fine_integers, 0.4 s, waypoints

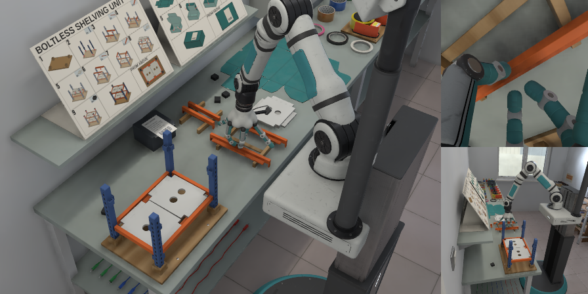R 475 -156 65, -1 12 -99, -3 99 12, 24, tips 0 -20 146, 112 -36 130, 11 16 146, -12 16 147, -111 -36 131. Base. Camera -273 1051 1417, 41 -59 -70, -82 -57 1
47481,-15641,6461,502,-31306,-1894,2402,0,-2010,14634,11203,-3616,13004,1144,1632,14620,-1159,1629,14665,-11054,-3553,13141,0,0,0

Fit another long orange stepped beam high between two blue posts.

47416,-15604,4224,427,-31370,-1882,2420,0,-1921,14547,11358,-3657,12927,1143,1649,14618,-1109,1538,14664,-11382,-3683,12797,3,-25,-2
